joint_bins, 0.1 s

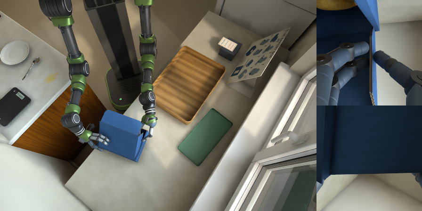R joints 14 20 83 17 -72 -76, 724 -232 912, 65 67 -37, -9 55 83, 95, tips 0 -57 145, 12 56 147, -12 56 147. L joints -16 16 80 -37 -20 -76, 750 -10 932, 67 -64 -38, 73 65 19, 4, tips 0 14 145, 12 -9 146, -12 -5 146. Torso joints 613. Base. Camera 1046 45 2120, -36 8 -93, 28 96 -3

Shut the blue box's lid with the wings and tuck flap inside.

128 128 128 128 128 128 193 128 128 128 128 128 128 128 128 128 128 128 128 128 128 128 20 128 128 128 128 128 128 128 128 128 128 128 128 128
